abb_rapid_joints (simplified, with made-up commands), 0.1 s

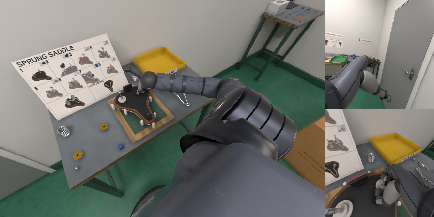R joints 16 57 -30 108 20 -72 113, 544 -387 855, 39 27 -88, 41 -90 -10, 21, tips 17 22 107, 17 71 108, 6 43 69, -10 41 61, -21 40 55. L joints 30 19 1 142 -23 -99 67, 503 359 1205, 86 7 -50, -17 -89 -42, 96, tips 15 12 123, 21 -106 124, 4 -106 125, -13 -107 122, -28 -104 102. Torso joints 714. Base. Head -50 53. Camera 98 -57 1416, 38 -46 -80, -77 -64 0
T_ROB_R: MoveAbsJ [16.2,57.0,-30.0,108.0,20.3,-72.4,112.9], v10, fine, tool0;
T_ROB_R: g_MoveTo 20.6;
T_ROB_R: Set_thumb [17.4,21.7,106.9];
T_ROB_R: Set_index [17.3,71.0,107.6];
T_ROB_R: Set_middle [6.0,43.5,69.2];
T_ROB_R: Set_ring [-9.6,41.0,61.2];
T_ROB_R: Set_little [-21.0,40.4,55.2];
T_ROB_L: MoveAbsJ [29.5,19.1,0.6,142.4,-23.1,-99.2,67.5], v10, fine, tool0;
T_ROB_L: g_MoveTo 96.0;
T_ROB_L: Set_thumb [15.0,12.0,123.1];
T_ROB_L: Set_index [21.1,-105.7,124.2];
T_ROB_L: Set_middle [4.0,-106.2,125.3];
T_ROB_L: Set_ring [-12.6,-106.9,121.5];
T_ROB_L: Set_little [-28.2,-104.4,102.2];
Set_torso [713.9];
Set_base [0.0,0.0,0.0];
Set_head [-50.0,53.5];

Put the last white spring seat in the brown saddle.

T_ROB_R: MoveAbsJ [16.0,56.8,-30.0,107.6,20.1,-72.1,113.0], v30, fine, tool0;
T_ROB_R: g_MoveTo 18.3;
T_ROB_R: Set_thumb [17.4,23.6,105.6];
T_ROB_R: Set_index [17.6,68.7,106.9];
T_ROB_R: Set_middle [6.0,43.5,69.5];
T_ROB_R: Set_ring [-9.6,41.0,62.2];
T_ROB_R: Set_little [-21.0,39.4,56.2];
T_ROB_L: MoveAbsJ [29.6,19.1,0.5,142.4,-23.2,-99.2,67.5], v10, fine, tool0;
Set_head [-49.9,53.5];
